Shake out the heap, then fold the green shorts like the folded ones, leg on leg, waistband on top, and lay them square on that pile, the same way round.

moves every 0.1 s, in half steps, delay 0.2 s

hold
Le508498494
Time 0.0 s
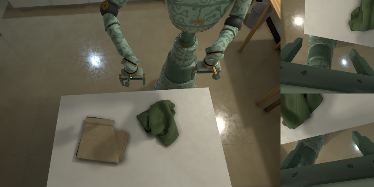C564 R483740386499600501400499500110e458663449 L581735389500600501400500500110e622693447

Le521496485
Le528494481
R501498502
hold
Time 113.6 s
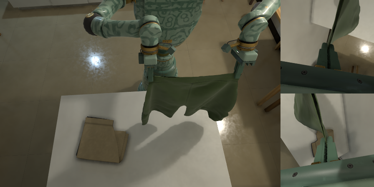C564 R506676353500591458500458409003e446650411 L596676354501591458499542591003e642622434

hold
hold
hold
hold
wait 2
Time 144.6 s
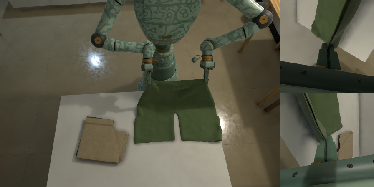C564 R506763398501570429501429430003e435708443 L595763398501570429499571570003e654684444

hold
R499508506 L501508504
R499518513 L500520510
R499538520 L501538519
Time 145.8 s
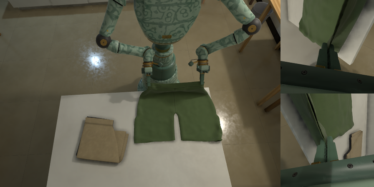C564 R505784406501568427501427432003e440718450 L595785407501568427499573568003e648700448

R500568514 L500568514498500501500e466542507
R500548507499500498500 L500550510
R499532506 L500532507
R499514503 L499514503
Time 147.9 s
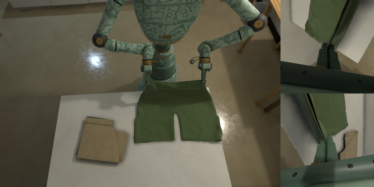C564 R505770401501571429501429429003e435712446 L594770401501571429499571571003e653692447

R502418426 L499418425e505444482
R501418421 L499418421e502446482
R500418420 L500418420e496446481
R500418420 L500418420
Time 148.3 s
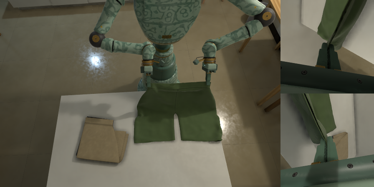C564 R505753386500571429501429429003e434703439 L594753387501571429500571571003e655679443

R500418422 L500418422
R500418427 L499418425
R500416427 L500418427
R500418427 L500418427
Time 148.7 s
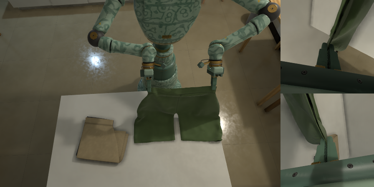C564 R505736369500571430501430429003e436693431 L594736370501571430500571571003e653669439

R499418428 L500418427
R500418427 L500418427e472450478
R499418428 L500418427e474454479
R502418428 L500416427
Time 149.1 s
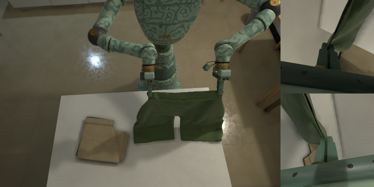C564 R505719354500571430501430429003e440683425 L594720354501571430500570571003e650660435

R502418428 L502418428
R499416428496500501500 L502414428497500499500
R500414430493500500500 L500416430494500499500
R499416432493500500500 L499416432492500498500
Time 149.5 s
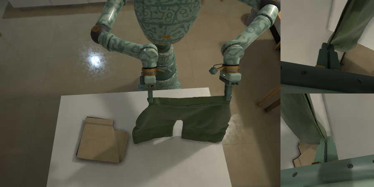C564 R505702338500571430501430429003e446674420 L595703338501571430500570571003e643651431

R499426442493500500500 L499426442493500500500
R500440454493500500500 L501442456493500500500
R500458468 L501458470
R499472481496500501500 L502472482
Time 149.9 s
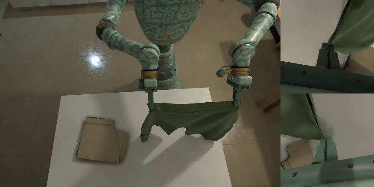C564 R505687325501569427501427431003e455666416 L594687325501569427500573569003e635647426

R499484491 L499484491
hold
hold
hold
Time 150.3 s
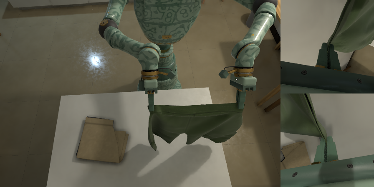C564 R505682320501567426501426433003e460662415 L594682321501567426500574567003e631646424

hold
hold
L501498504
hold
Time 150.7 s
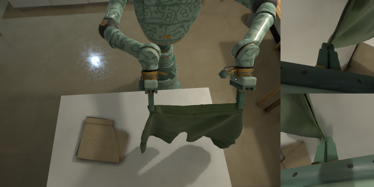C564 R506682320501567426501426433003e460662415 L594682321501567426500574567003e631646424

hold
L501496502
hold
hold
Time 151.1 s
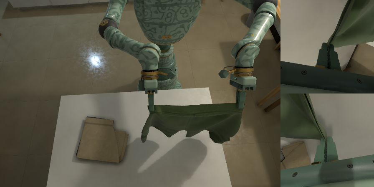C564 R505682321501567426501426433003e459662415 L595682321501567426500574567003e631646424

hold
B503500500
B507500500
B512500500
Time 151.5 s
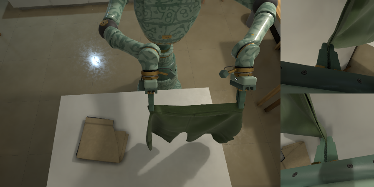C564 R505682321501567426501426433003e459662415 L595682321501567426500574567003e631646424

B516500500
B519500500
B520500500
B521500500
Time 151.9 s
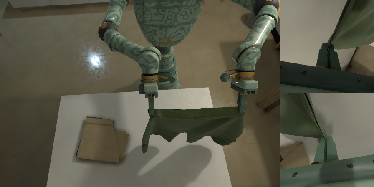C564 R505682315501567426501426433003e459662411 L595682316501567426500574567003e631646420

B521500500
B520500500
B518500500
B515500500
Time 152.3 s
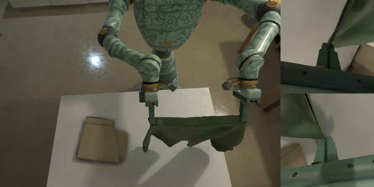C564 R506682306501567426501426433003e460662402 L595682307501567426500574567003e631646411

B511500500
B506500500
hold
hold
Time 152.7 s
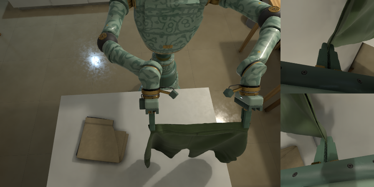C564 R506682300501567426501426433003e460662395 L595682301501567426500574567003e631646405

hold
hold
hold
hold
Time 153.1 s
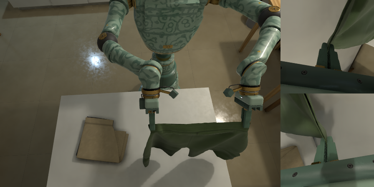C564 R506682301501567426501426433003e460662395 L595682301501567426500574567003e631646404

hold
hold
hold
hold
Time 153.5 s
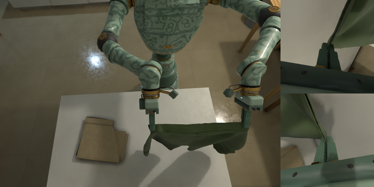C564 R506682301501567426501426433003e460662395 L595682301501567426500574567003e631646405

hold
hold
hold
hold
